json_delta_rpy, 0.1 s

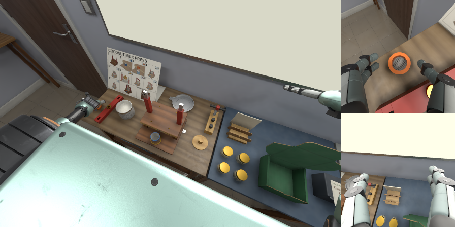R 599 -299 442, 80 14 -58, 17 -98 0, 126, tips 0 -75 146, 12 74 147, -12 74 147. L 384 726 46, 30 58 -76, 82 -56 -11, 84, tips 0 51 145, 12 -50 147, -12 -50 147. Base. Camera 115 29 798, 48 21 -85, 41 -91 0

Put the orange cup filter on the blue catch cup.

{"left": {"position": {"x": 1.6, "y": 1.9, "z": -5.8}, "grip": 0.47, "thumb": {"thumb_x": 0.0, "thumb_y": -1.5, "thumb_z": 0.0}, "index": {"index_x": 0.0, "index_y": 2.6, "index_z": 0.0}, "middle": {"middle_x": 0.0, "middle_y": 2.2, "middle_z": 0.0}}}
